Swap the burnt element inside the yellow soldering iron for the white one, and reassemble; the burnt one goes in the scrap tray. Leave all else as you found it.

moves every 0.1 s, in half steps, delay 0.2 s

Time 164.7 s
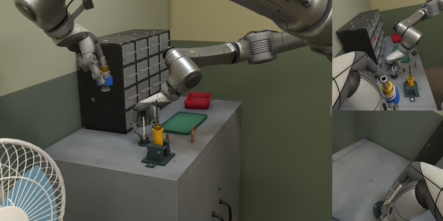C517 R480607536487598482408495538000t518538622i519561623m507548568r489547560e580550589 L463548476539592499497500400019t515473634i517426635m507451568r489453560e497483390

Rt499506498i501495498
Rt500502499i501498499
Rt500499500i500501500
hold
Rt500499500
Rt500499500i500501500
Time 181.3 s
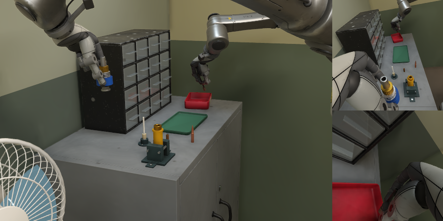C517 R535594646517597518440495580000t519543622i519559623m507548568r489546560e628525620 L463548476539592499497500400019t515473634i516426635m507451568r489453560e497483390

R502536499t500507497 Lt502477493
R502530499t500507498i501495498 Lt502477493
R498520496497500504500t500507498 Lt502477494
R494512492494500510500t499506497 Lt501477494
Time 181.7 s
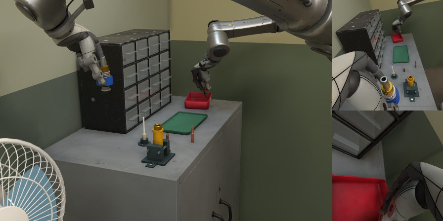C517 R536601646517597518440496580000t519543622i519559623m507548568r489546560e628529619 L463548476539592499497500400019t515473634i516426635m507451568r489453560e497483390

R491510491490500516500t499506497i501494497 Lt501477494
R493510490488500517500t499506497 Lt501477494
R494510492489500514500t499506497 Lt501477493
R493512495489500514500t499506498 Lt501477493
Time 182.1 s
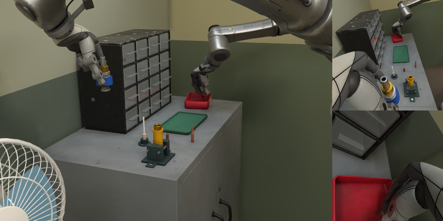C517 R533605644509599512441495580000t518543622i519560624m507548568r489546560e630532619 L463548476539592499497500400019t515474634i516426635m507451568r489453560e498483390

R493514495489500514500t499507498 Lt501477493
R496514495491500513500t499507498i501495498 Lt501477494
R498514496491500513500t499507497 Lt501477494
R501512497491500513500t499506498 Lt501477494
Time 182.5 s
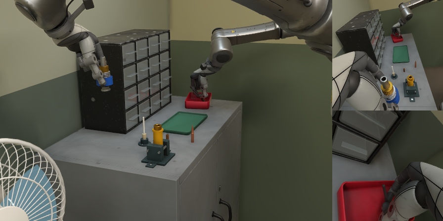C517 R531607642500600505441496581000t518543622i519559623m507548568r489546560e632534619 L463548476539592499497500400019t515473634i516426635m507451568r489453560e497483390

R502512499493500512500t499506498 Lt501477494
R502512499494500510500t499506498 Lt501477493
R502510499495500509500t499506498 Lt501477493
R502508499495500507500t499506498 Lt501477493
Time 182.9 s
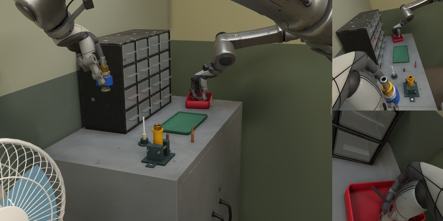C517 R530610642491600499441495581000t518543622i519559623m507548568r489546560e635537619 L463548476539592499497500400019t515474634i516426635m507451568r489453560e497483390

R502506499495500504500t499506498 Lt501477494
Rt499506498 Lt501477494
Rt499506498 Lt501477494
Rt499506497 Lt501477494
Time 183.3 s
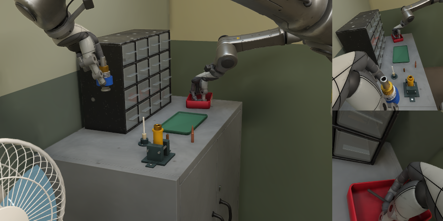C517 R530612641487599495442496581000t518543622i519560624m507548568r489546560e636538619 L463548476539592499497500400019t515473634i516426635m507451568r489453560e497483390

Rt499506498 Lt501477493
Rt499503499i500497499 Lt501477493
Rt500500501i500500501 Lt501477493
Rt500499500i500501500 Lt501477494
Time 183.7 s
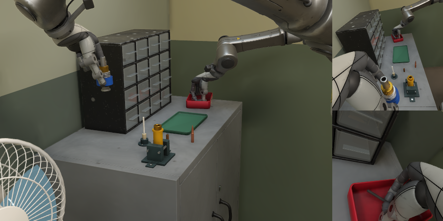C517 R530612641487599495442496581000t518543622i519560624m507548568r489546560e636538619 L463548476539592499497500400019t515474634i516426635m507451568r489453560e497483390

Lt501477494
Rt500499499i500501499 Lt501477494
Rt500498500i500502500 Lt501477494
Rt499494500i499505500m500500501r500500501 Lt501477493
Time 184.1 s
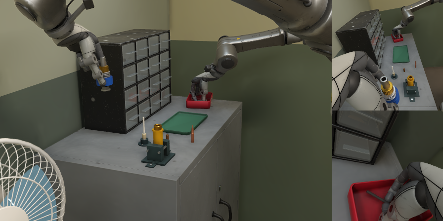C517 R530612641487599495442496581000t518542622i519561624m507548568r489546560e636538619 L463548476539592499497500400019t515474634i516426635m507451568r489453560e497483390

Rt499491500i499508500m500499506r500498505 Lt501477493
Rt499492500m500498508r500497507 Lt501477493
Rm500499508r500498507 Lt501477494
Rm499500506r500499506 Lt501477494
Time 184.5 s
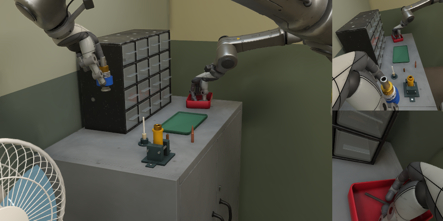C517 R530612641486599495442496581007t517535622i518568624m507548572r489545563e636539619 L463548476539592499497500400019t515473634i516426635m507451568r489453560e497483390

Lt501477494
R502496499m500500502 Lt501477494
Lt501477493
R502488499m500500501 Lt501477493
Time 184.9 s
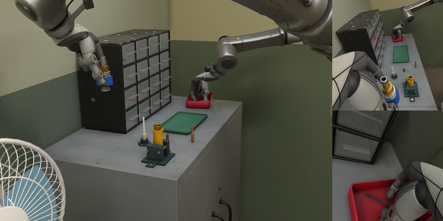C517 R530612641487599495442496581011t517532622i518570624m506547579r489543571e636538619 L463548476539592499497500400019t515474634i516426635m507451568r489453560e497483390

R504478498 Lt501477493
R504458498 Lt501477494
R501438497 Lt501477494
R492430479500498500500 Lt501477494
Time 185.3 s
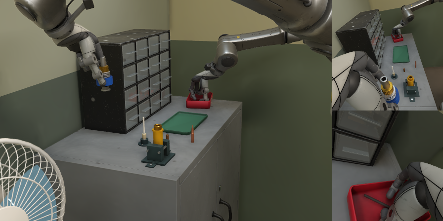C517 R530609641487599495442496581011t517532622i518570624m507547580r489543571e637536620 L463548476539592499497500400019t515473634i516426635m507451568r489453560e497483390

R479438452500496500500 Lt501477494
R466456425498492501500 Lt501477493
R457478407498488501500 Lt501477493
R454492400498486501500 Lt501477493
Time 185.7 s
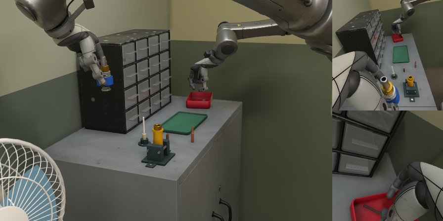C517 R527596635486599495440495580011t517532622i518570624m507547580r489543571e635531620 L463548476539592499497500400019t515474634i516426635m507451568r489453560e497483390

R453492398498484501500e446518489 Lt500477494
R456492399498482501500e445518487 Lt500477494
R456492399498482501500e444516485 Lt500477494
R453492398496480502500 Lt500477494
